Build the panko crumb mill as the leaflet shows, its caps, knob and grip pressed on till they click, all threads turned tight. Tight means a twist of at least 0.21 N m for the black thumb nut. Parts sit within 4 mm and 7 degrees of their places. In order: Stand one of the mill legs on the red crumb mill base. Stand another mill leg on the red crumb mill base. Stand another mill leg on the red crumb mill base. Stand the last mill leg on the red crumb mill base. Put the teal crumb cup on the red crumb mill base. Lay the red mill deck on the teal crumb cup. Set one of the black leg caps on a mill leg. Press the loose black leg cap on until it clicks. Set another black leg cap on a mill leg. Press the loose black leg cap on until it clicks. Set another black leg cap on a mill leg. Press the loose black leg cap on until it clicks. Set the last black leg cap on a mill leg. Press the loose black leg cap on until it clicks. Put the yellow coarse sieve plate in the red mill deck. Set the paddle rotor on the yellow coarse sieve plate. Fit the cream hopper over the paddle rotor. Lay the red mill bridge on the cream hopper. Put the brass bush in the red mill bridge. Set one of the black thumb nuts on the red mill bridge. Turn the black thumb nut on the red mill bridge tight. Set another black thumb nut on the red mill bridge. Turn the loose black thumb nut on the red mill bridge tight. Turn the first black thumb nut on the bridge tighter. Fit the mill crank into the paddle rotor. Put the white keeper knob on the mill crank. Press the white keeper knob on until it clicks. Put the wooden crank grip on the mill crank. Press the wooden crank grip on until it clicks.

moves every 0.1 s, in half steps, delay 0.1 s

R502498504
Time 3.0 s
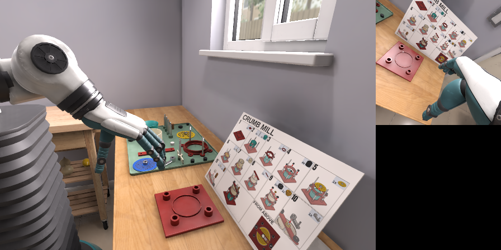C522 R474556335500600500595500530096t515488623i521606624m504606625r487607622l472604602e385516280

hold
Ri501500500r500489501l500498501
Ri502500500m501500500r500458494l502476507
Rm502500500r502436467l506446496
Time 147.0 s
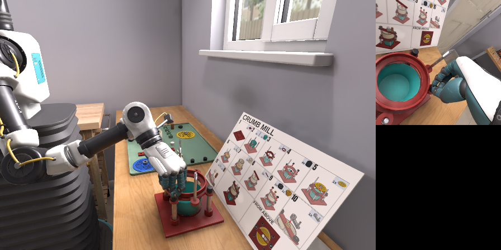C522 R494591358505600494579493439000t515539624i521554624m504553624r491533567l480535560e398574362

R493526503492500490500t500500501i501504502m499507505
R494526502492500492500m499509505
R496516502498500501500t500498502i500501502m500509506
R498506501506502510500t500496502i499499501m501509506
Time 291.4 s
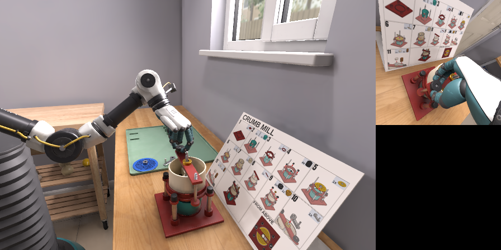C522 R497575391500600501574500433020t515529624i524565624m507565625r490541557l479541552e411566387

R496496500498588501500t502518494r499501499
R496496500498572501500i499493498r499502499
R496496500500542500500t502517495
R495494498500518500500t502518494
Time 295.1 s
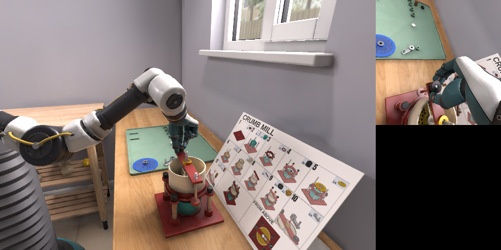C522 R497575391499600499549501587021t514528624i524565625m506565625r490540565l478539559e416559355

R496496502499600498500t503525491i498489497m500487495r500500497l501501497
R495496504502602499500t503527490i498487496m499486494r500500497l501500498
R497496503502602499500t504530488i498485495m499484493l501500498
R498496501500602500500t504531487r500500497l500500498
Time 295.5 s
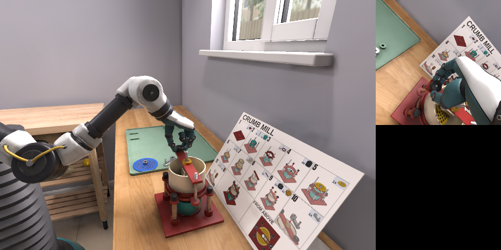C522 R497575391500600500594500534019t514530623i523565625m505564624r490540562l479540556e411569358

R496496502498602501500t505533486i498482494m500482492r500500497l500500498
R496496502498602501500t504529489i498485495m500484494l500500498
R496496502498602501500t503525491i498487496m500486495r500501497l500501498
R496496502499604503500t503521493i498491497m499489496l500501498
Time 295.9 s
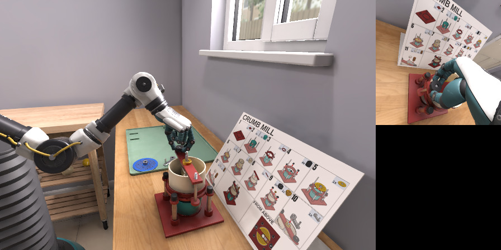C522 R497575391500600501593500463019t514529624i524564625m507563625r490540559l479540553e410571378

R496496502499604503500t502517495i499493498m499491496r500501498l500501498
R496496502498600501500t502513497i499495499m499492497r500501498
R496496502498588501500t501511497i499496499m500493498l500501499
R496496500500572500500t501510498m500494498r500501499
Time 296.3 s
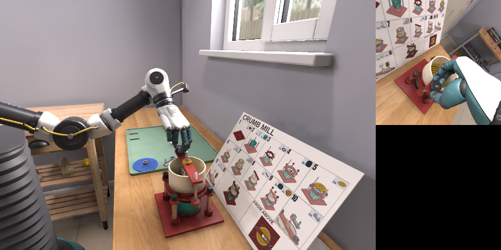C522 R497575391500600500548500412021t514528624i524564625m506563625r490542556l478541551e413559393

R496496500500542500500t501506499i500498500m500496499r499502500
R496496500500516500500t501507498i500497499m500495498
Rt501508498
hold
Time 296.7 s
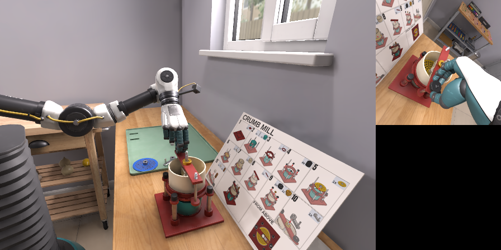C522 R497575391500600500530501405021t514527624i524564625m506563625r489543556l478542551e415553396

Rt501510498i499496499m500494498
R496496502500496500500t501505499i500498500m500497499
R496496502500492500500t500499500i500500501m499500500
R496496500500472500500t500497500i500502500m500502500
R497496499500440500500t500496500i500504500m500504500
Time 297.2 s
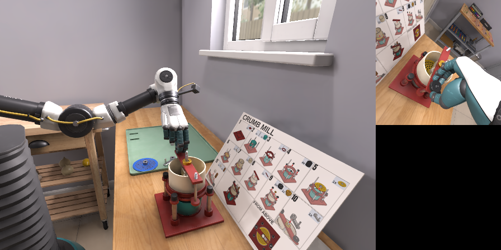C522 R496575391499600500538501408024t515526624i524566626m506564625r489543556l478542551e414556395

R497498499500414500500
R497496499500400500500t500498500
R496496500499390498500m500503500r500499502l500500502
R496494502501388497500i500501500m500503500r501497504l501498505
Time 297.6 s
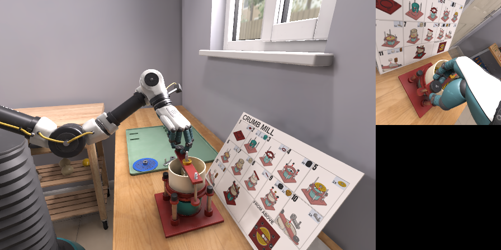C522 R497576391499600500588500452030t515523624i524569625m506568625r489543557l478542551e410570381

R496496502502388499500r501496505l500499503
R498496501500388500500r500499506l501498505
R498496501500388500500r500500504l501499504
R498494501501388502500r500501503
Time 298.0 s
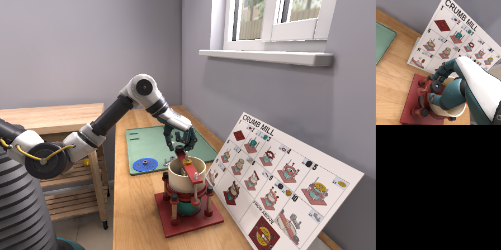C522 R497576391500600499595500530032t515523624i524570625m506570625r490540563l479539557e410570360

R497494499503390501500r500500502l500500502
R497494499503394501500r500500502
R497494499503398501500l500500501
R498494501503410501500
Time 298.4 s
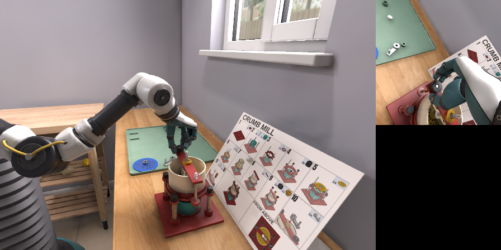C522 R497576391500600499549501587032t515523624i524570625m506570625r490540566l478539559e416559356

R496496502502424499500
R496496500502454499500
R496496500500482500500
hold
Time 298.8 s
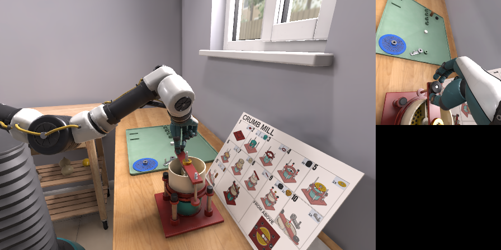C522 R497576391500600500515500599032t515523624i524570625m506570625r490541566l479539560e421550362

hold
R496494500t500504500i499495500m500495500
R494494502500502500500
R494496502502506499500t500504500i500495500m500495500
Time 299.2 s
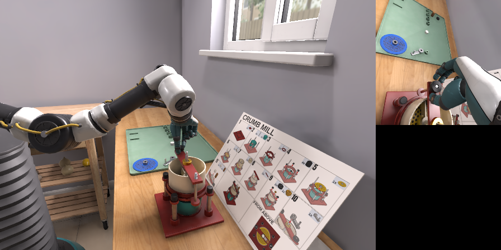C522 R497575391500600500515500599026t515526624i524566625m506567625r490541566l479539560e421550362

R496496500499512498500t500504500m500497500
R497496497499530498500t502515496i499493498m500493497r500500499l500500499
R496496500500550500500t504530488i498485494m500485493r500500497l500500497
R496498500500574500500t505534485i497482493m499483492l501500497
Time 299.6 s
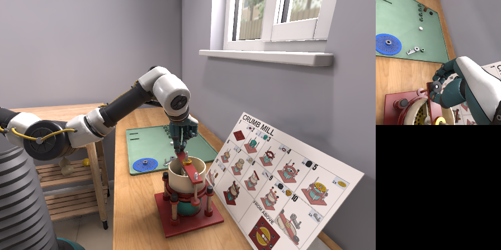C522 R497575391500600500535500594020t514529624i524564625m506564625r490541565l478539559e418556357

R496496502500590500500t504528489i497484495m499486494r500500497
R496496502500600500500t504525490i497486495m499487494r500500497l501501498
R497496503502602499500t503522492i498488496m501489495l501500498
R496496502500602500500t503517495i498490497m501491497r500500497l500500498
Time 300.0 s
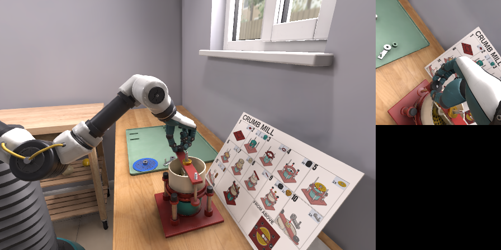C522 R496575391500600500586500552019t515530623i524564625m505564625r490540561l479540555e412567355

R496496502500602500500t502514496i498492498m501493498r500500497l500500498
R496496502500602500500t502512497i498493498m500494498l500500498
R496496502498602501500t502510497i499494498m500495498r500501497l500501498
R496496500498602501500t502508498i499495498m500496498l500501498
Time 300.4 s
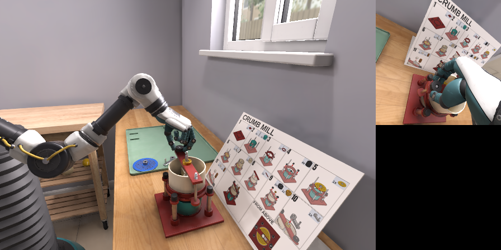C522 R497575391500600501598500482021t515529624i524565625m506565625r490540558l479540553e410572372

R496496502498602501500i499494498
R496496502498602501500t502513496i498492497m500494497r499501499l500501499
R496496502499600503500t502519494i498489497m500491497
R496496500498590501500t503522492i498487496m500489496r499501499
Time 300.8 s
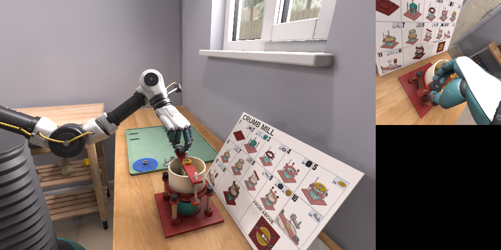C522 R497576391500600500562500422020t515529624i524565625m506564625r490542557l478541551e412563390

R496496500498574501500t503525491i498486496m499488495r500502499
R496494500500542500500
R496494500500516500500t503523492
Rt503521493i498488496m500490496
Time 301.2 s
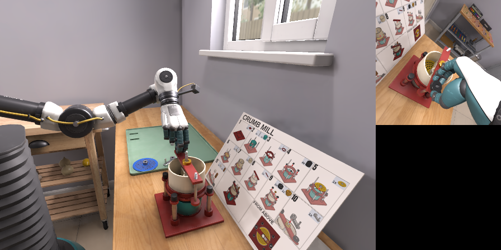C522 R496576391500600500532500405019t515530624i524564625m505564625r490543556l478541551e415554396

Rt503518494i498489497m501492497
Rt502516495i498491497m501493497
Rt502514496i498492498m501494498
Rt501512497i498492498m500495498
Rt501509498i499494499m500496499
R496496500500494500500t500503499i500498499m500498499
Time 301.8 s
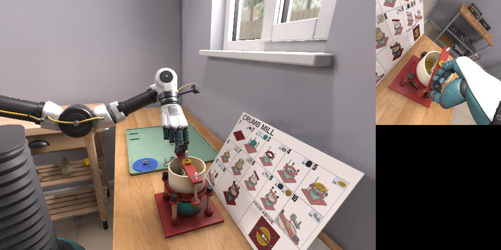C522 R496575391500600500532500405021t515529624i524565625m506564625r490543556l478541551e415554396

R496496500500484500500t500499500i500501500m500501500
R497496499500456500500t500497500i500503500m500503500
R498496501500426500500t499496500i500504500m500505500
R496498500500404500500
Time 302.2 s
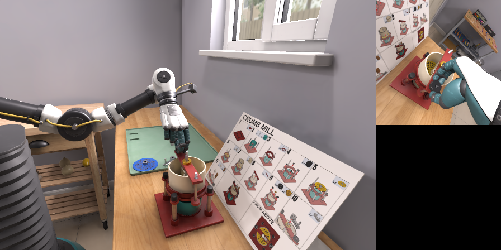C522 R497575391499600500552500414025t515526624i524567626m506567625r490543556l478541551e412562391

R496496500500394500500m500502500r500499501l500500501
R497496499500390500500t500499500m500501500r500498503
R497496499502388499500i500501500r500498507l501498505
R496496502502388499500r500500505l500499503
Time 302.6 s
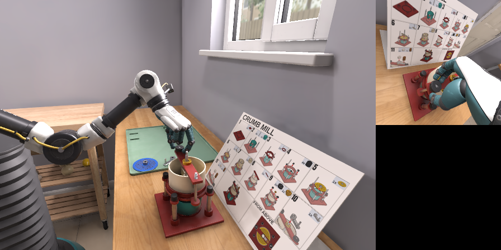C522 R497576391500600499596500473031t515524624i524570625m506570625r490542558l478541552e410572373

R496494502500388500500r500499503l501497504
R496496502501388502500r500500502l501498503
R497496499503388501500r500500502
R497496499503392501500r500500502
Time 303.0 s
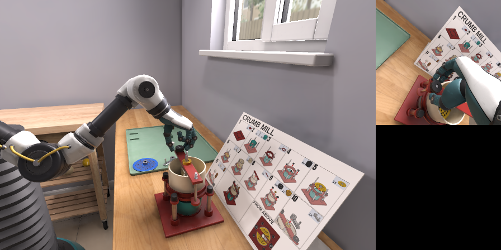C522 R496576391500600498587501550031t515524624i524570625m506570625r490541563l479538557e412566355

R497494499503398501500r500500502l500501501
R498494501503406501500
R498494501502416499500l500501501
R496496502502436499500r500499501l500500501
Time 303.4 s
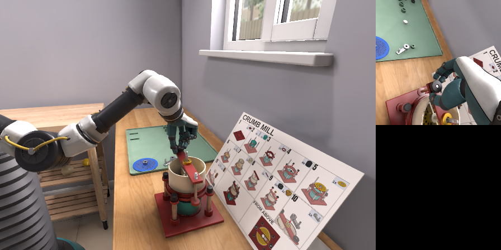C522 R496576391500600499533501594031t515524624i524570625m506570625r490541565l479539558e419554359

R496496500502466499500l500500501
hold
hold
hold
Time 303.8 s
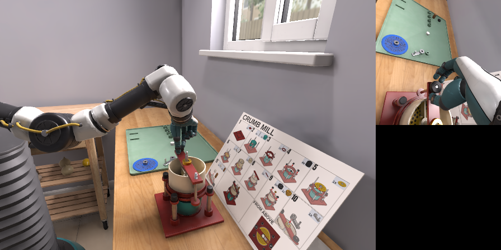C522 R497576391500600501512499599031t515524624i524570625m506570625r490540566l479539559e421550363

R496496502t500502500i500496500m500497500
R494496502498502501500t500504500i500495500m500495500
R494496502498506501500i500495500
R496496500499512498500t500503500i500497500m500497500
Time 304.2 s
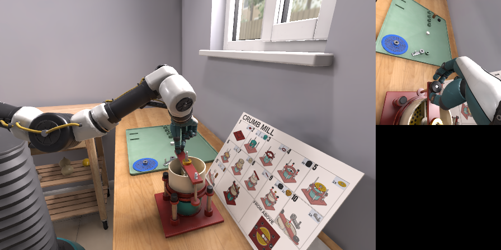C522 R496575391500600500513500599026t515526624i524567625m506567625r490540566l479539559e421550363

R497496499499530498500t500503499i499498499
R496496500500550500500t502517496i498492498m500492497r500500498l500501498
R496496500500572500500t503529489i498486495m499486493r500500497l501500497
R496496500500588500500t504532487i498484494m499483492
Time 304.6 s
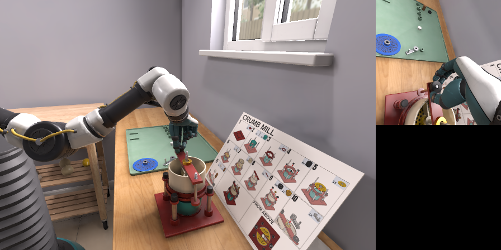C522 R496576391500600499538501592021t515529624i523564625m506565625r490540565l478539559e416559356

R496496502500598500500i498484494m499483492r500500497l501501497
R497496503502604499500m500482493r500500497l501501498
R497496503502604499500t503527490i498486496m500484494l500500498
R498496501500604500500t502522492i498489496m500487495r500500497l500500498
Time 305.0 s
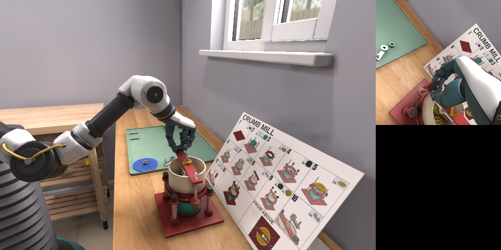C522 R496576391500600500589500546019t515530623i524563625m506565625r490540561l479540555e411569358

R497496499498606501500t502518495i498491498m499489496l500500498
R496496500498606501500t501512496i498494498m500492497r500501497l500501498
R496496500498604501500t501509498i499496499m500494498l500501498
R496496500498604501500t501506498i499497499m500495498
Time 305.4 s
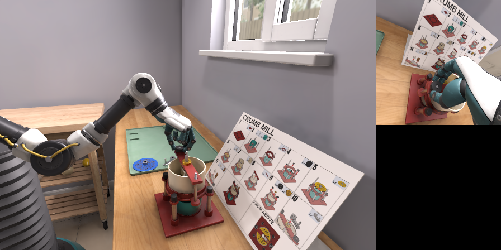C522 R496575391500600501597500474020t515529624i524563625m506565625r490541558l479540553e410571377

R496496502498606501500t501506499i500497499r499501499l500501499
R496498502498604501500t501509498i499496499m500494498r499501499l500501499
R496496502498592501500t501513497i499494499m500492497
R496496500498574501500t502516495i499493498m500491496r500501499
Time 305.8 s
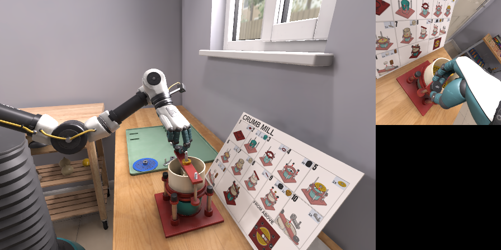C522 R497576391500600500554500416021t515528624i524563625m506565625r490542557l478542551e413559393

R496496500500546500500t502516496i499492498m499490497
Rt502515496i499493498m499491497r500501499
Rt501513496i499494498
Rt501512497i499495498m500493497
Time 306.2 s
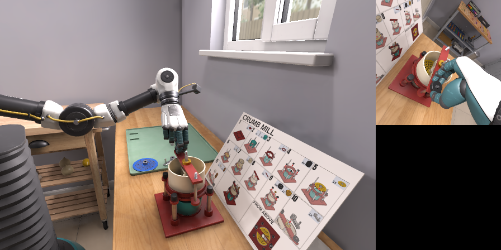C522 R496576391500600500529500404020t515529624i524563625m506565625r490542556l478542551e415553396

Rt501510498i499496499
R496496502500498500500t500506499i500498500m500496499
R496496500500492500500t500501500i500499500m500499500
R496496500500474500500t500498500i500502500m500502500
R497498499500444500500t500496500i500504500m500504500
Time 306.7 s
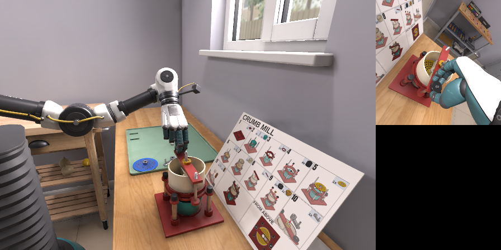C522 R496575391500600500534500406022t515527624i524563626m506565626r490543556l478542551e414556395

R498498501500420500500t499496500i500504500m500505500
R497496499500402500500
R496494500500392500500t500499500i500503500r500499502l500499502
R496494500499388498500r500499504l500499503
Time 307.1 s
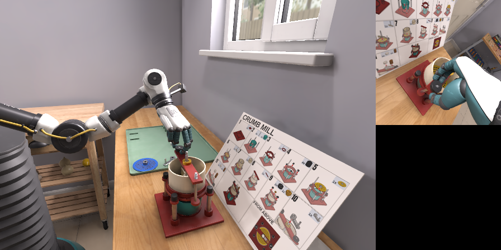C522 R496576391499600500580501440030t515524624i524568626m506570626r490543556l478542551e410569383

R497496499502386499500r500497505l501498506
R498496501502386499500r500499506
R498496501502384499500l500500503
R496496502502386499500r500501503l500500502
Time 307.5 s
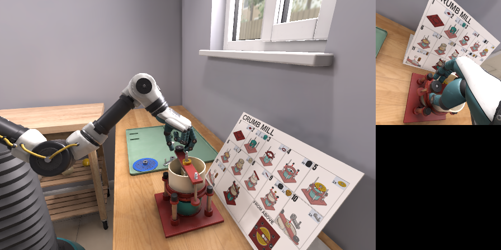C522 R496576391500600499599500517031t515523624i524570626m506570626r490540562l479540557e410570361

R496494500501388502500r500500502l500500502
R497494499501394502500r500500502
R500494500503398501500
R498494501503408501500r500500501
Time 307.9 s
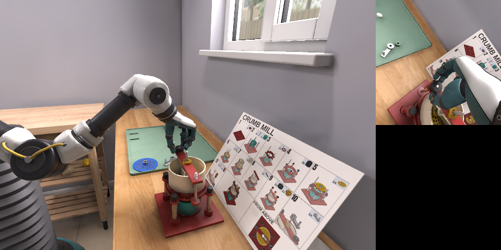C522 R496576391500600498558501581032t515523624i524570626m506570626r490540565l478540559e416560355

R497494499502420499500l500499501
R496496500502446499500
R494496500502474499500
hold
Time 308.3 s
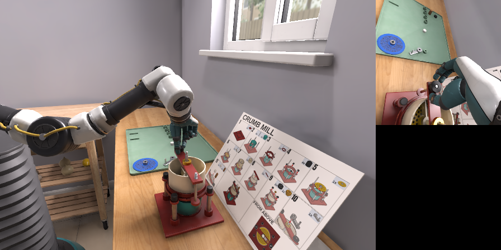C522 R497576391500600500513500599032t515523624i524570626m506570626r490540566l478539560e421550363

hold
Rl501500500
Rt500505500i500494500m500494500
R496496502
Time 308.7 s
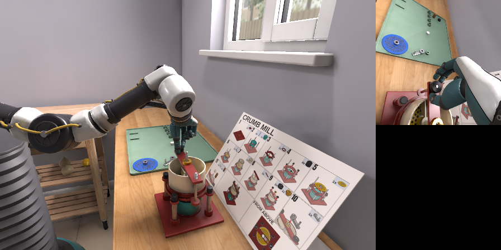C522 R496576391500600500512500599030t515524624i524569626m506570626r490540566l479539560e421550362

R496496502500502500500t500505500
R496494502500506500500t500504499i499498499m500498499
R496496502500514500500t501515496i498494498m500494497r500500498l500500498
R497496499500532500500t502523492i498490496m500490495r500500497
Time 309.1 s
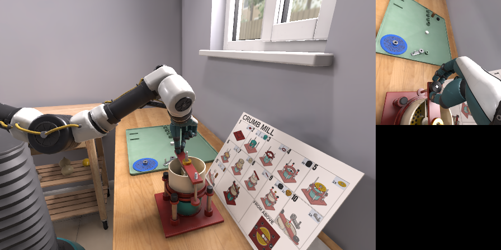C522 R497576391500600500517500599022t515527624i524564625m506565625r490540565l479539559e420551362

R497496499500552500500m500491496l501500497
R496496500499574498500t503521493i499490497m499491496r500500497l501501497
R494494502499590498500t503522493i498489497m499490496r500500497
R494494502500598500500l500500498
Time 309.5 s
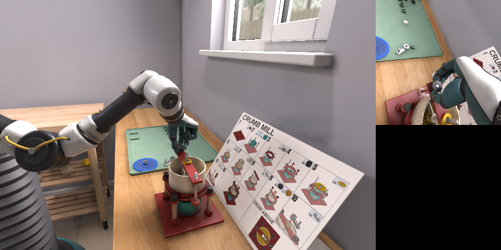C522 R497576391500600499561500579020t514529624i524564625m506565625r490540562l479540556e414562353

R496496502501604502500t503521493r500500497l500500498
R498496501500606500500t503518494i499490497m500491496l500500498
R498496501500604500500t503516495i499491497m500492497r500501497l500501498
R496496502500604500500t503514496i499492498m500493498l500501498
